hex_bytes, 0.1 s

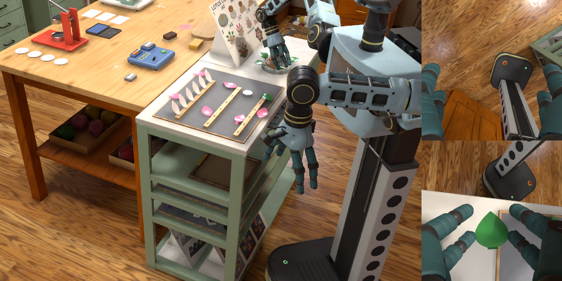R 333 971 1888, 37 82 -44, -36 -31 -88, 39, tips 19 -28 131, 19 27 131, -19 28 131, -19 -28 131. L 203 729 896, 0 100 0, -48 0 88, 112, tips 19 66 131, 19 -66 131, -19 -66 131, -19 66 131. Base. Camera 1918, 2 59 81, 100 -3 0

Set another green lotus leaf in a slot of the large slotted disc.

8207537EF80483F959A54800800800800800800800800800800800800800800800800800800000800800800800800800800800800800800800800800800
